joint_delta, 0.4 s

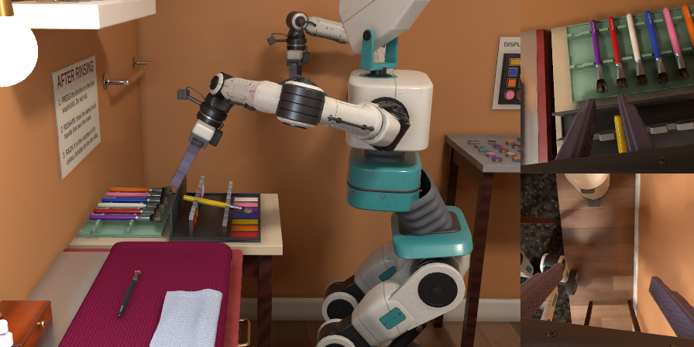R joints 0 113 23 107 -61 103 -154, 338 -414 214, 0 0 -100, 0 -100 0, 128. L joints 119 54 -111 109 -99 75 -115, 546 279 122, 46 8 -88, 17 -99 0, 33. Torso joints 204. Base. Camera 94 1713 580, 16 -95 -28, -99 -17 1

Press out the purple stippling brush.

R500499500500500500500500 L429399497237564449337500 B500500500
